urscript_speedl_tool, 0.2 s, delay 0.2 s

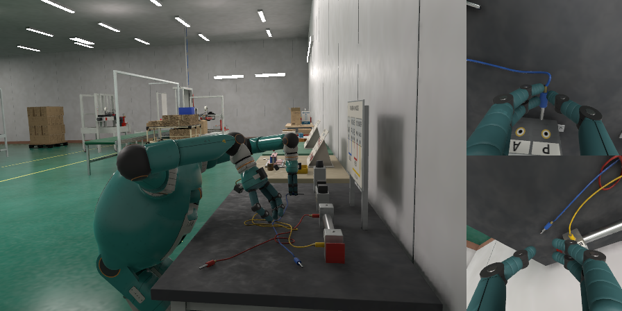R 104 301 1077, 44 86 -26, 62 -8 78, 25, tips 0 -22 145, 12 20 146, -12 20 147. L 261 379 1736, 3 100 -2, 13 2 99, 5, tips 0 12 144, 12 -8 146, -12 -13 146. Base. Camera 438, 0 12 99, 100 3 0

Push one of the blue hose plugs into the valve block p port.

speedl(in_tool([0.000, 0.000, 0.000, 0.00, 0.00, 0.00]), a=5) # right
rq_move(206) # right
set_thumb([0.000, 0.000, 0.000]) # right
set_index([0.000, 0.000, 0.000]) # right
set_middle([0.000, 0.000, 0.000]) # right
speedl(in_tool([0.000, 0.000, 0.000, 0.00, 0.00, 0.00]), a=5) # left
rq_move(255) # left
set_thumb([0.000, 0.000, 0.000]) # left
set_index([0.000, 0.000, 0.000]) # left
set_middle([0.000, 0.000, 0.000]) # left
set_base([0.000, 0.000, 0.00])
